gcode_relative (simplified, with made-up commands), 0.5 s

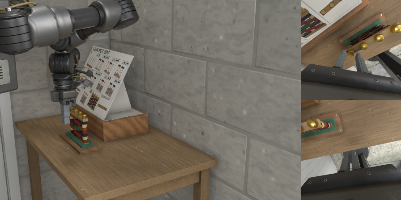R 338 -153 160, 0 0 -100, -42 -91 0, 7. L 520 -2 153, 0 0 -100, -94 -35 0, 31. Camera -582 -1118 589, 81 53 -26, 54 -84 -1

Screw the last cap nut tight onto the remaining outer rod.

T1 G91 G1 X0.0 Y0.0 Z0.0 A0.0 B0.0 C0.0 S8.6
T2 G91 G1 X-29.2 Y14.1 Z52.5 A0.0 B-0.2 C14.7 S68.7
